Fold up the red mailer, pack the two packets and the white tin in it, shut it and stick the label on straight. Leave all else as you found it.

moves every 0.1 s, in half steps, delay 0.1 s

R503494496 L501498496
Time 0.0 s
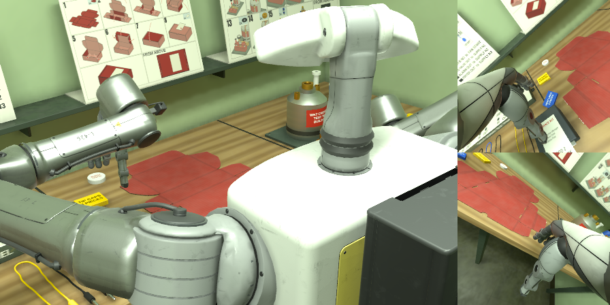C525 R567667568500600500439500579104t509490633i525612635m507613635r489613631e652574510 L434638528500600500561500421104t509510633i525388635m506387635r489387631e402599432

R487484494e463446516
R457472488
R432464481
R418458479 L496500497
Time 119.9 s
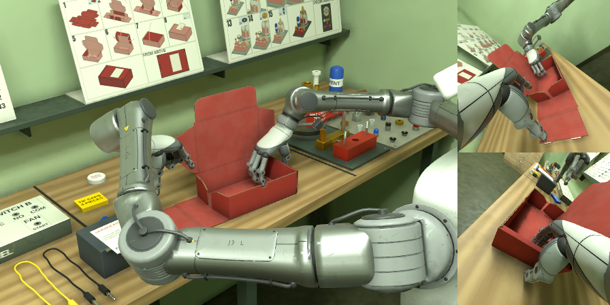C525 R528684605502600501415502447059t512513634i525589636m506589635r488589631e632633605 L464658555516597518436524427072t509509633i516389635m506453581r489457572e467636451

L499516496501496499500t501491501i500507501
L496524493503496497500t502490501i500509500
L496526493504496496500i500505499
L496526493504494496500i500504498
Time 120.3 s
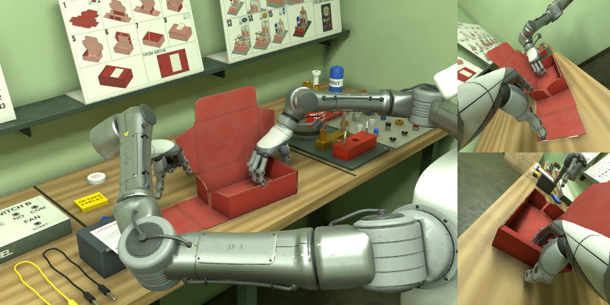C525 R528685605502600501415502447059t512513634i525589635m506589635r488589631e632633605 L464661554516597520438526426060t510501635i516399637m506453581r489457572e467638449

L496528493503494497500t501497499i500505499
Rm500504502 L497528494503496497500t501494499i500507496
L497526494504496499500t502491496i500509493
L496526493504494499500t502490492i500509490e500514483
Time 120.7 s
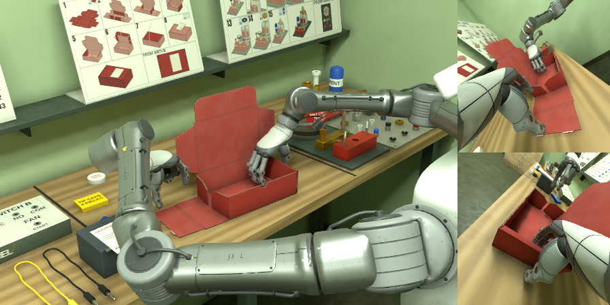C525 R528685605502600502415503447059t512513634i525589635m506589635r488589631e632633605 L463666553518596523441529425049t511495634i516407634m506453581r489457572e467643445

Ri499505501 L496526493504494496500t503490490i500504495
Rm501504502 L496528493504496496500t501495495i500504496
L497528494503496497500t501497496i500504497
L496528493503494497500i500503498
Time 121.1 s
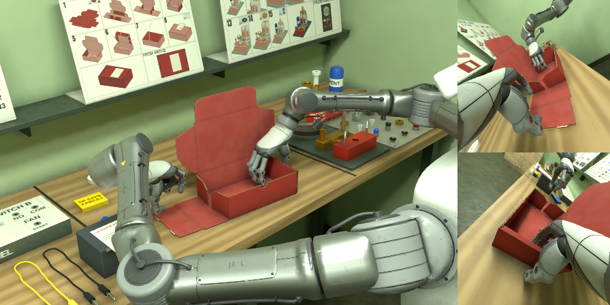C525 R528684605502600502415503447059t512513634i525589636m506589635r488589631e632633605 L462672552519594527445533423033t514483624i517416625m506453581r489457572e467647441

L494526494503494497500t501498498
Ri499505500 L496526493503496497500t500500502i500501500
L497526494504496499500t500498502i501504499m500500498r500500499
L497532494506496497500t500499499i500499500m500500499r501500500
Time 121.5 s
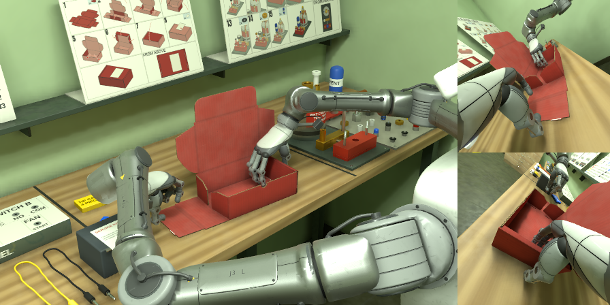C525 R528684605502600502415502447059t512513634i525589636m506589636r488589631e632633605 L461678550520593529448535422030t514481623i517419623m506453581r489457572e468651438

L500540497507498496500t500499499i500501500
L500534500t500499499i499498501m500500501
Ri499506500 L500516500503500497500
Rm501505501 L504504504i500499500r499500500
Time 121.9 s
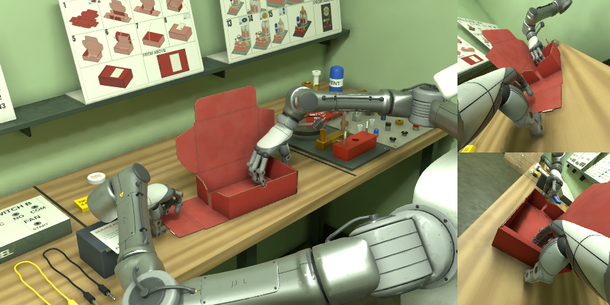C525 R527684605502600502415503447059t512513634i525588636m506588635r488589631e632633605 L461685550521592534451540423028t515480623i517420623m506453580r490457571e469657436

L511504509
L515504510t500501500
L517504511
L514502509
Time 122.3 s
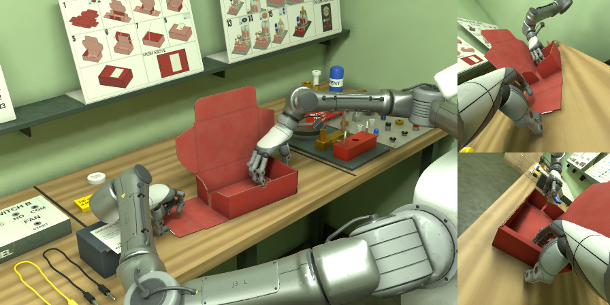C525 R528684605502600502415503447059t512513634i525589635m506589635r488589631e632633605 L462686551522591534451541423027t515479622i517419623m506453580r489457571e470657437

L510504507
Ri499506500 L507500504
L507490504t501495500
L508478503t501494500e496488501
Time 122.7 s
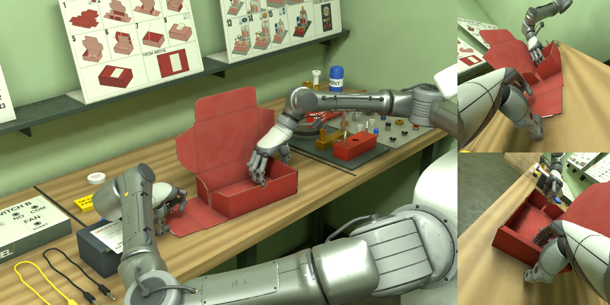C525 R528684605502600502415503447059t512513634i525589635m506589635r488589631e632633605 L463685552522592534451540423032t514484622i517419623m506453580r489457571e470657437

L510468504503500497500t501492500e496486499
L513462507506500497500
L517460511507500496500t502490499
L524460516506500494500t502488499
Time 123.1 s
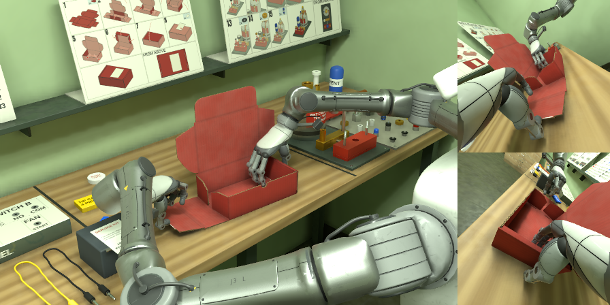C525 R527684605502600502415503447059t512513634i525588635m506588635r488589631e632633605 L464679552522591536451542424034t514486623i517419623m506453580r489457571e469655437

L528464520506500494500t502487498
Ri498507500 L534470523t502487499
L538478527503500497500t502489499
L517488514500500500500t500498501i500503500
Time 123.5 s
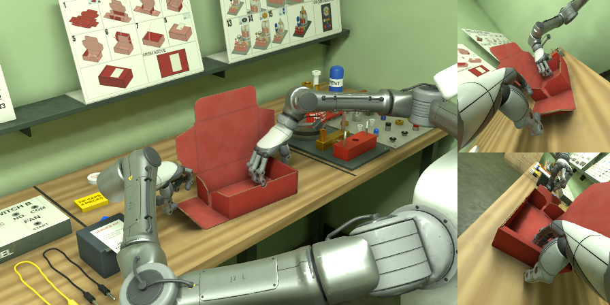C525 R528684605502600502415503447059t512513634i525589635m506589635r488589631e632633605 L469671556525589539452546425026t515477621i517419623m506453580r489457571e468653438

L477496486496500501500t500501501i501505500
Rm501504502 L454514464493500504500t500499501
Ri500504501 L452536463493500504500t500501500i500502500
L466538474494500503500t500497499i500503499m500500499r500500499e500502492
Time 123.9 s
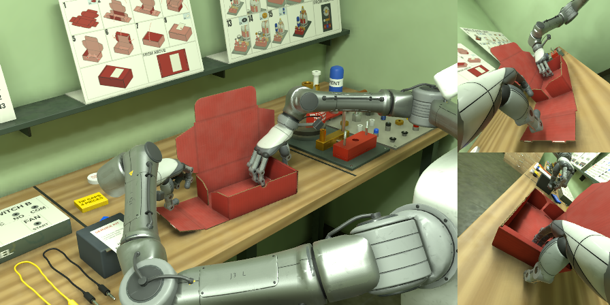C525 R528685605502600502415503447060t512513634i524591635m507589635r488589631e632633605 L467671554524590536451543424020t516474622i517423623m506453580r489457571e468652438

L485520490t500499500i500501500m500501500r500499500
Li500501500
Ri500504500m500504502 Lt500495499i500505499m500500498r500500499
Ri500503500 Lt500501500i500501500m500499500r501500500
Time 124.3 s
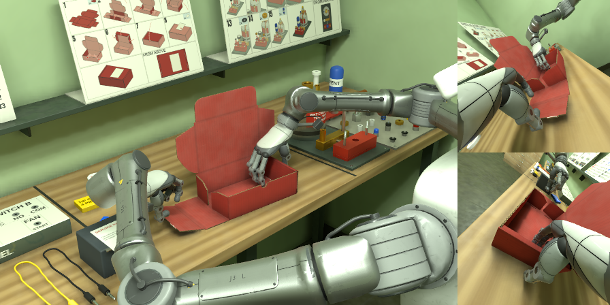C525 R528684605502600502415502447060t512513634i524590636m507589635r488589631e632633605 L462676551523591534451541423017t516472622i517425623m506454580r489456571e468652436

L497516497t500501500
Ri501503500 L493542493r500500501
L499552496
L514538506504500499500
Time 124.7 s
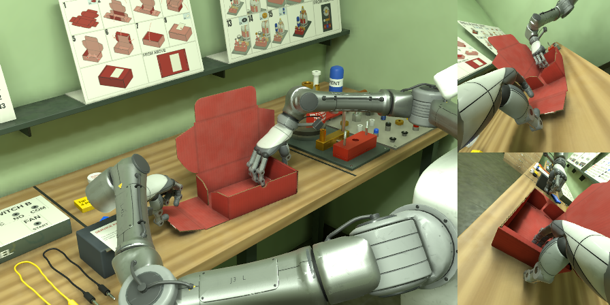C525 R527684605502600502415502447060t512513634i524590635m507588635r488589631e632633605 L461680550522591534451541423017t516472622i517426623m506453580r490456571e469654436

Rm499505502 L521518513507498499500
L520502511509498497500t500497500i500503500m500500499r500500499
Ri501503501 L517494509509500494500t500494499i501506499m500500497r500500497
Rm499506502 L511496506506500494500t501490498i502509497m500500496r500500497
